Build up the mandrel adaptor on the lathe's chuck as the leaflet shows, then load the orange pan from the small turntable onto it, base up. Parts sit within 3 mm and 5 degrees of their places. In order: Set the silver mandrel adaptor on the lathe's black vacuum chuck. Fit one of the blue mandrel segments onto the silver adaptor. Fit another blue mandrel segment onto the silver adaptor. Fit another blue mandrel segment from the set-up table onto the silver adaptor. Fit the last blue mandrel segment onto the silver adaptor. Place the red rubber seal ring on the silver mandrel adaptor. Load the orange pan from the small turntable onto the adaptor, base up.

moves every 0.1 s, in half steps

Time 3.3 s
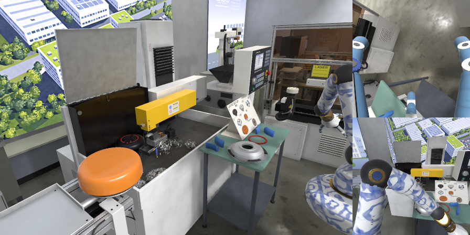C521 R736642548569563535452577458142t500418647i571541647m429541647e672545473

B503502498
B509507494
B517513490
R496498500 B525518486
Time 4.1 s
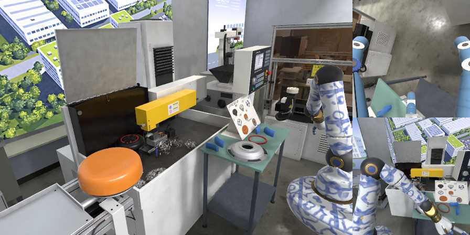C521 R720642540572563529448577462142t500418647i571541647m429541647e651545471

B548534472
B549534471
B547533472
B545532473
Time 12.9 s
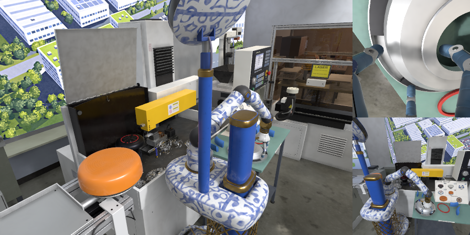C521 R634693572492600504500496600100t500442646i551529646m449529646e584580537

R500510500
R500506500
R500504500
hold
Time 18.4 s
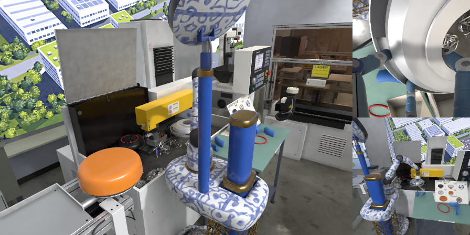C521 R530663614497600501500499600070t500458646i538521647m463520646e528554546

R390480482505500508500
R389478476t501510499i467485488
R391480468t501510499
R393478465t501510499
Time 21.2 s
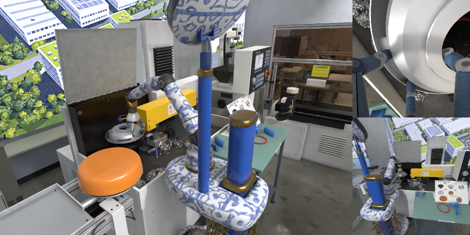C521 R421654583498600501500499600069t500458646i538522647m463520646e483561538

R500496507
R502504517
R503514527505502508500
R504524537503504506500
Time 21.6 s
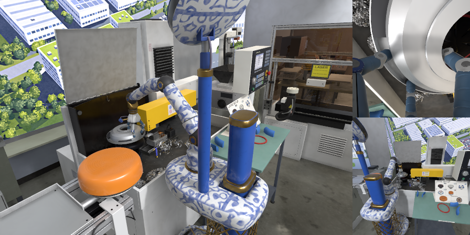C521 R421658587498600501501499600069t500458646i537522646m463520646e482563540

R505530542502506508500
R506532545
R504532544505504508500
R502532536505504508500t501509498
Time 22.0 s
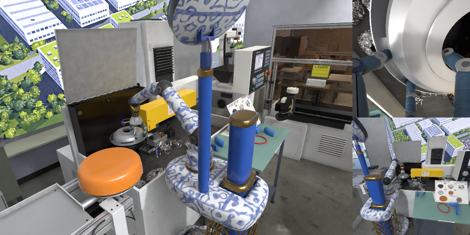C521 R422667597498600500505500600069t500458646i537522646m463520646e479571547

R502530529t501509498
R503522518505502508500t501509498
R502516508t501509498
R499512502t501509499
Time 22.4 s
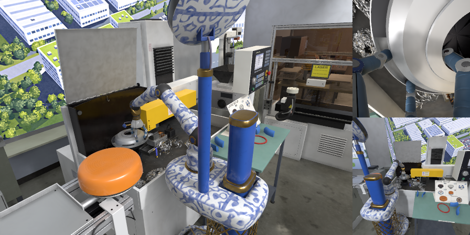C521 R422674600499600499506501600069t500458646i537522646m463520646e477576551

R500504500t501509499i468485488
R500496500t501509498
Rt501509498
R500490500506500510500t501509498
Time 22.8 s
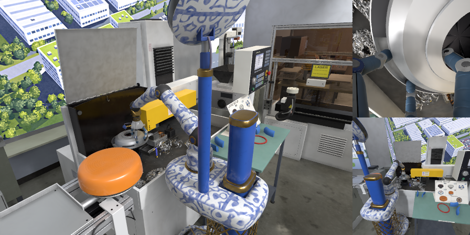C521 R422676600498600500506501600069t500458646i537522646m463520646e477577551

R500488500507500511500
R500488500507500511500
hold
hold
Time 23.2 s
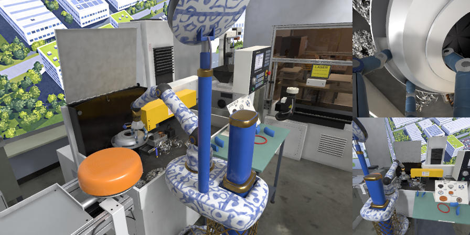C521 R422676600496600501506499600069t500458646i537522646m463520646e478576551

R500490500507498509500
R500494500
R501496498504498509500
R502498501504498509500
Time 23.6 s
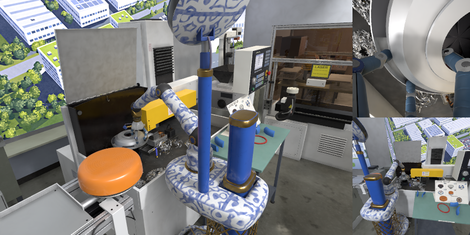C521 R422677600495600501505499600069t500458646i537522646m463520646e478576551

R502498501
R500496500
R500496500
R500496500
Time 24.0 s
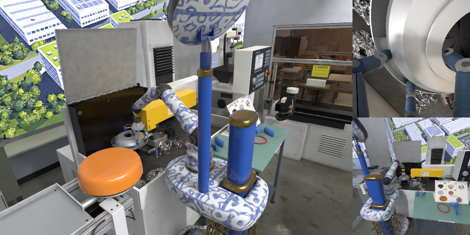C521 R422678600495600501504499600069t500458646i537522646m463520646e478577551

R500498500
R501490498
hold
R500490500
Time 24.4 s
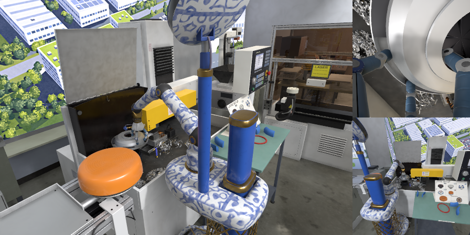C521 R422679600495600501504499600069t500458646i537522646m463520646e478576551

hold
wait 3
R499490502t501519495i457478478m538493486
Rt501522494i455476476m541492484
Rt501515497i462480483m534497489
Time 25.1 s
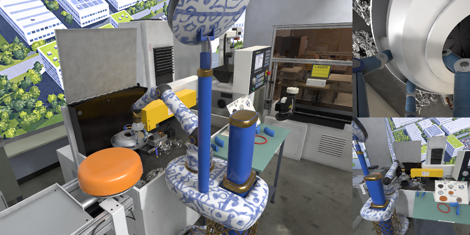C521 R422679600495600501504499600061t500461645i531519644m465519646e478577551

Rt501508499i472486490m525498493
R500496500500500500500t501501499i490495498m509498498
R500498500t500498500i503502502m497502501
Rt500498500i504502502m497503501
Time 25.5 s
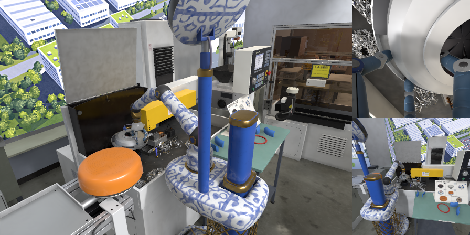C521 R422679600498600499504501600063t500459645i530519644m463516646e477579552

Rt500498500i505502501m497505500
Ri504502501m500504500
Rm502503500
Rt500499500i502501500m499504500
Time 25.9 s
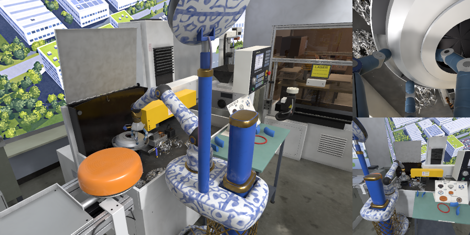C521 R422678600496600501504500600073t500456645i538523646m460521646e477578552

Rt500499500i499500499m500503500
Rt500495501i504502500m496504500
Ri505502500
Ri505502501
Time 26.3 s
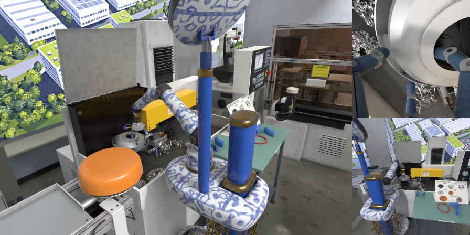C521 R422678600495600501504499600082t500451646i543525646m457525646e478577551

Ri501500500m500500501
Rt500496500i502501500m497502500
hold
hold
Rt500499500m499500500
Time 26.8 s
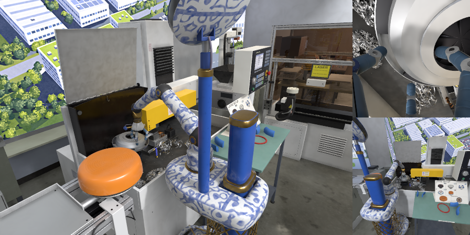C521 R422678600495600501504499600089t500447646i545526646m454526646e478577551

Rt500496500i503502500m497502500
hold
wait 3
R500492500
R500484500t500498500i502501500m498501500
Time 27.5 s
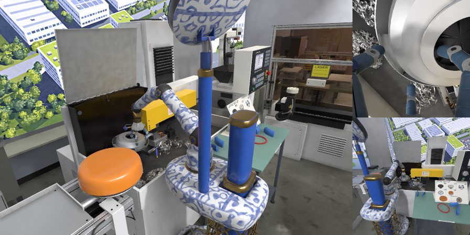C521 R422678600495600501504499600095t500444646i548528646m452528646e478577551

R500470500t500493500i507504500m493504500
R500458500t500488500i512507500m489506500
R500438500t500484500i514508500m486508500
R500422500t500483500i515509500m485508500
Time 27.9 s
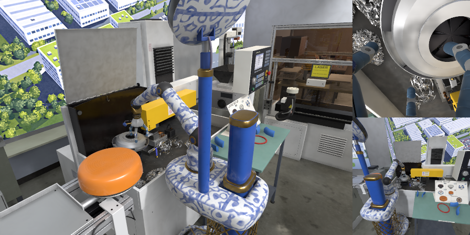C521 R422669600495600501504499600121t500431647i559534647m441534647e480573549

R500418500t500486500i512507500m488507500
R499422502t500493500
R499440502
R500462500
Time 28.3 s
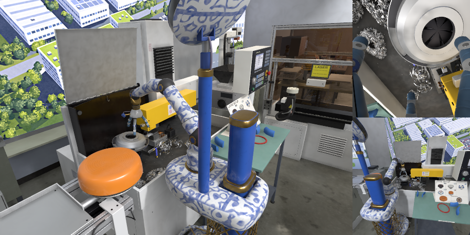C521 R422653600495600501504499600142t500418647i571541646m429541647e482568546

R500480500
hold
hold
hold
Rt500506503i497498502m503498501
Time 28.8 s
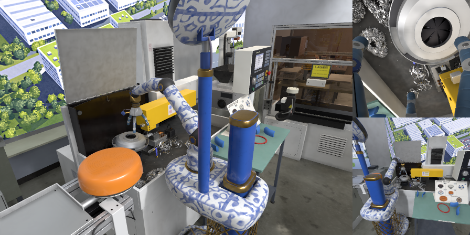C521 R422651600495600501504499600142t500418647i571541647m429541647e482568546

Rt500534510i485493506m515491506
Rt500566508i466483510m533480510
Rt500587491i455478508m542475508
Rt500580474i459480503m538477503
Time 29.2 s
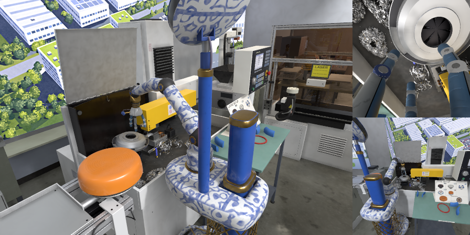C521 R422651600495600501504499600061t500484655i542527656m457524656e482568546

Rt500548476i474488500m524486500
Ri488494499
Rt500504497i495497499m506497499
Rt500498501i492493492m512493491
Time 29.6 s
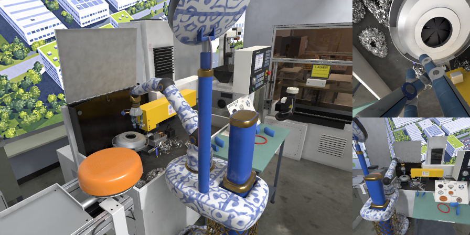C521 R422651600495600501504499600035t500531632i517515656m480510656e482568546

Rt500481512i495493475m507496475
Rt500476512i499495460m503499460
Rt500476511i505500464m495504464
Rt500480509i505504478m495505479
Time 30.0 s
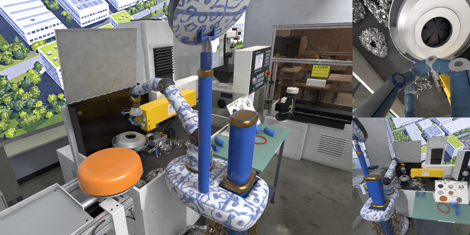C521 R422651600495600501504499600016t500516639i514505622m485505622e482568546

Rt500486507i501503486m499504490
Rt500494502i503503495m496503497
Rm498502497
R496502500502502501500t500498500m499501497
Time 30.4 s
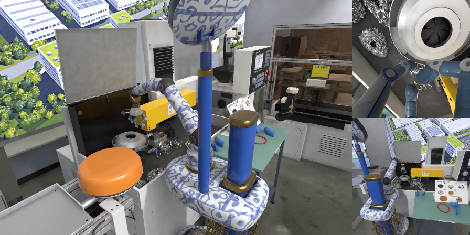C521 R422651600495600501504499600009t500501647i516509608m484509610e482568546

R488504505501504503500i501500500
R476508509502510508500
R460516516502516513500
R445520519504520516500
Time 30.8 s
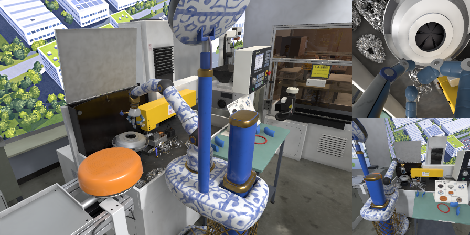C521 R417653602490599503511498599009t500500646i517509609m484510608e480570547

R435526524505524519500
R431528527507526520500
R426528526506526522500
R427528525506526522500
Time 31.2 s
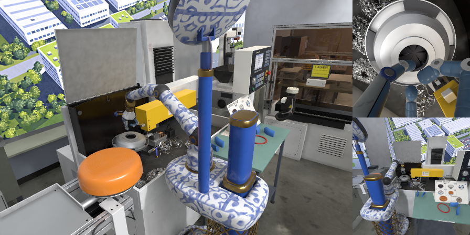C521 R402658607478597509530498596009t500500646i517509609m484510608e474578549

R435528524507524520500
R446530521506520517500
R459532515505516515500
R474532508504510509500
